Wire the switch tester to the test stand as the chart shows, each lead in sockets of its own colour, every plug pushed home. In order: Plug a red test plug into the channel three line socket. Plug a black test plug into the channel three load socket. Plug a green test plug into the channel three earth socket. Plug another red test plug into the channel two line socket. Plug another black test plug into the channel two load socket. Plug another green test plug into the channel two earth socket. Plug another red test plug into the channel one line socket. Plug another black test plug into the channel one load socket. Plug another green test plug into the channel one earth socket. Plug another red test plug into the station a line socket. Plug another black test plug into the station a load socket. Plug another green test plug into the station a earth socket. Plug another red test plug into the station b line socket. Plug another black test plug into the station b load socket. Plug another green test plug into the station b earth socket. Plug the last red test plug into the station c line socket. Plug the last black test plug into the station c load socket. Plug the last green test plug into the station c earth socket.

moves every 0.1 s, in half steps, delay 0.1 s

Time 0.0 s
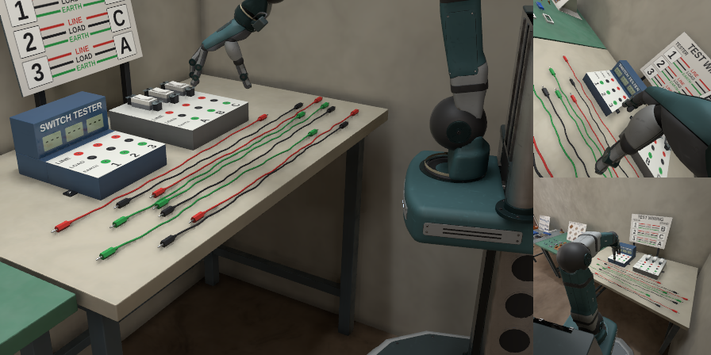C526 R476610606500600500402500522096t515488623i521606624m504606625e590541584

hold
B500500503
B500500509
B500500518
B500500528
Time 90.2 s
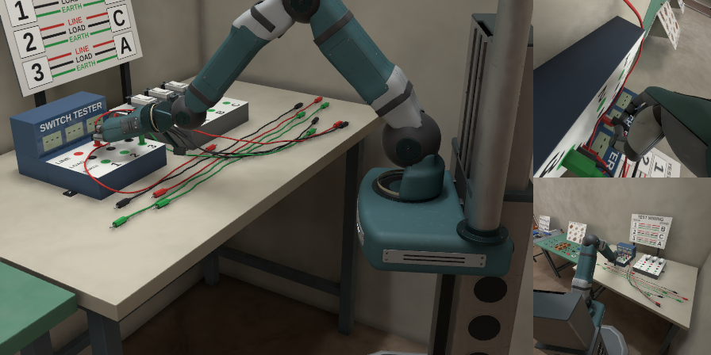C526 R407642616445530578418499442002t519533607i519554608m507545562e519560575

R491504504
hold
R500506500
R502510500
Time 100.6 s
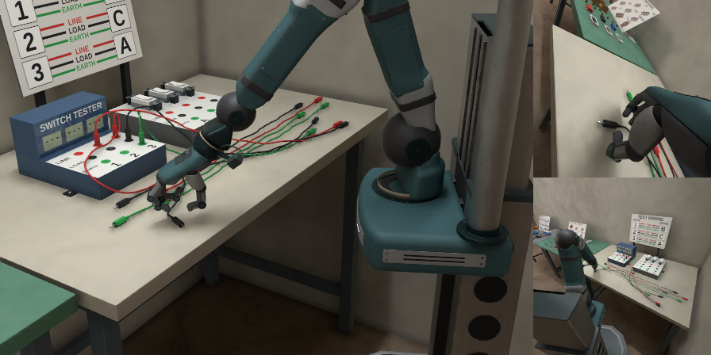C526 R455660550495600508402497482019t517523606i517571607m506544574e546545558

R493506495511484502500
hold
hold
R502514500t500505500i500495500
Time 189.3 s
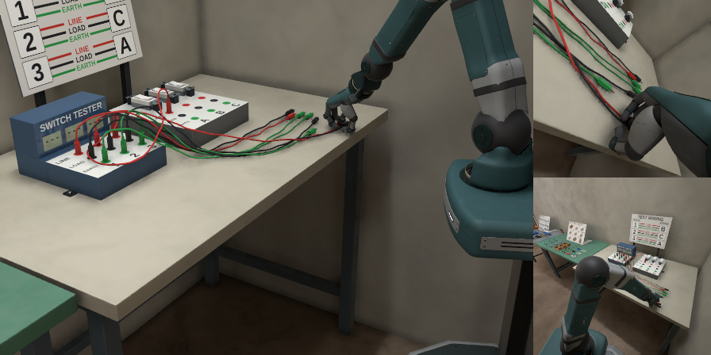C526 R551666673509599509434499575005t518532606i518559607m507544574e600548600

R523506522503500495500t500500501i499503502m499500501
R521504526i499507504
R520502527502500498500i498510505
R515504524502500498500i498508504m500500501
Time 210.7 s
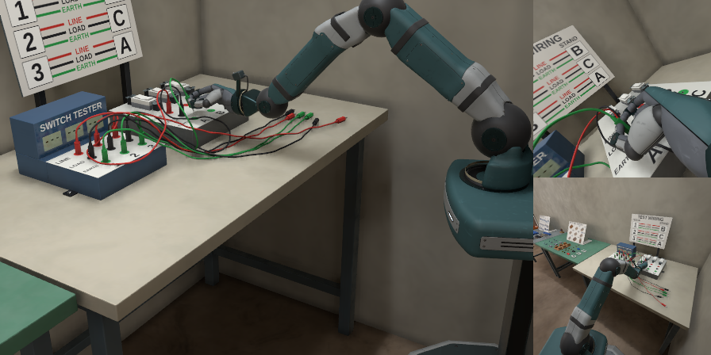C526 R450642662402519489489500599001t518536606i518558608m506545563e560575606

R502500502
R502500502500500500500
hold
R500500500
hold
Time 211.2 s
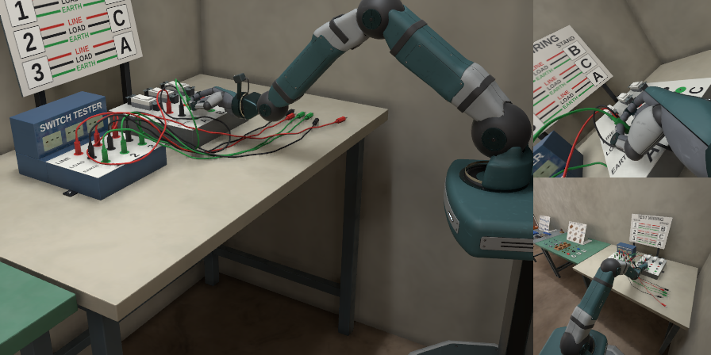C526 R450642662402519489489500599001t518536606i518558608m506545563e560575606

R498506500
R496512499
R498512498
R502512500
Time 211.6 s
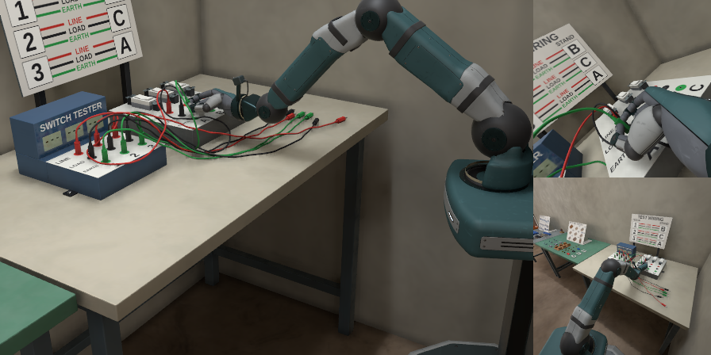C526 R449644662402519489489500599001t518536606i518558608m506545563e559577606

R504510501
R504508501
R506506499
R512504500
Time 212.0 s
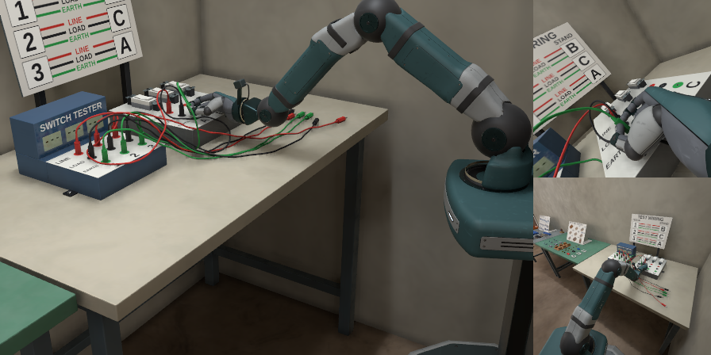C526 R450646662402519489489500599001t518536606i518558608m506545563e559577607

R514506499
R514508499500500500500
R510508498
hold
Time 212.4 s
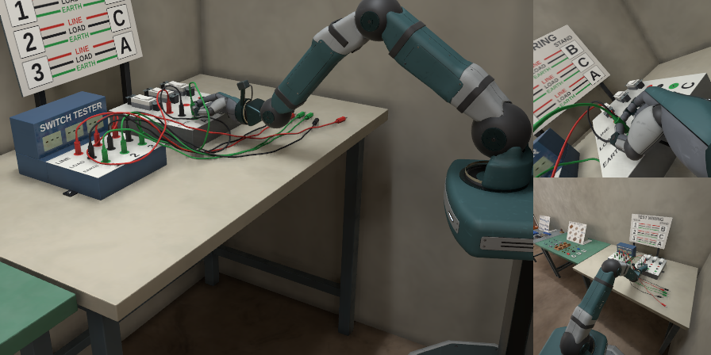C526 R452646662402518490490499599001t519536606i518558608m506545563e559576607

R506506499
hold
Rt501517489
hold
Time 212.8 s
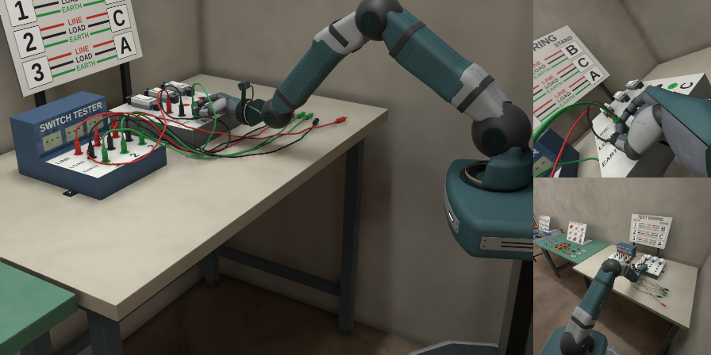C526 R453646662402518490490499599001t519536606i518558608m506545563e559576607

hold
R504512499501498485500t501518488i504483489
R504518499503498473500t501519487i504483488
R504520501502496469500
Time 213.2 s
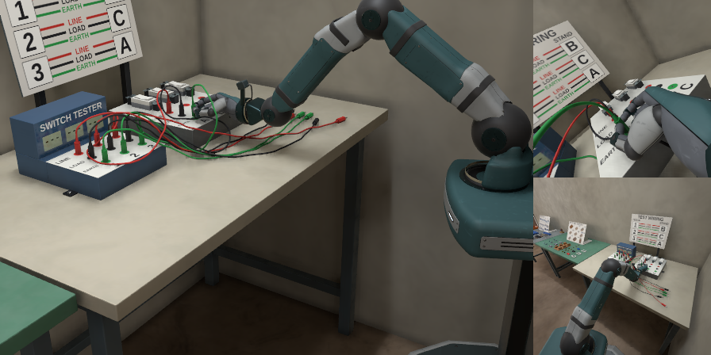C526 R453648662404527489489499599001t519536606i518558608m506545563e560575606

R504524501502496469500i504482488
R504528499500496480500
R504530499
R504528499499500494500
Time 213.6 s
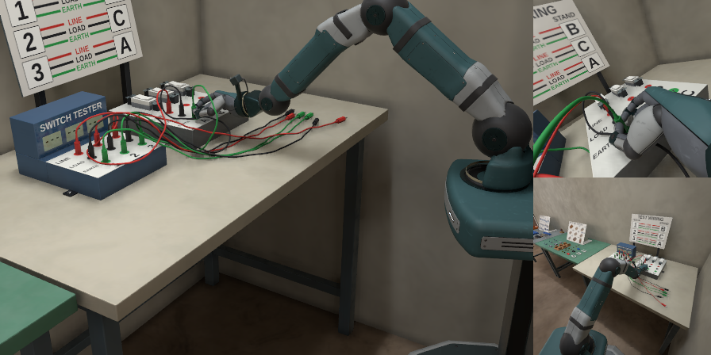C526 R453650662409540488486499599001t521536606i519558608m506545563e561574606

R502520498
hold
hold
R502510500t499510495i501490494
R500502502t500499500i500499500
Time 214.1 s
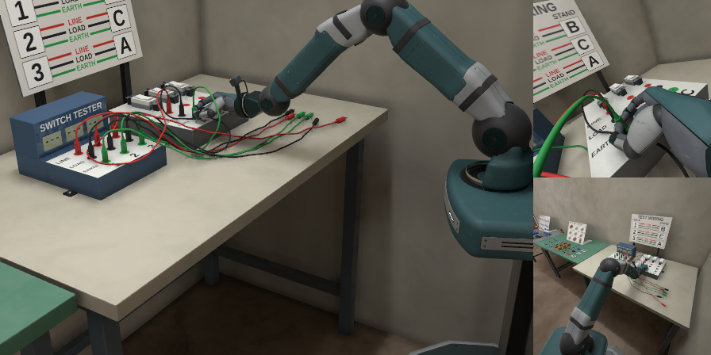C526 R453650662409540488486499599001t521536606i519558608m506545563e561573606

R500500502t500498500i500502500
Rt501496500i500504500
R502498500t499491500i499512499m500499503
R510494500t497487501i499512499m500499506
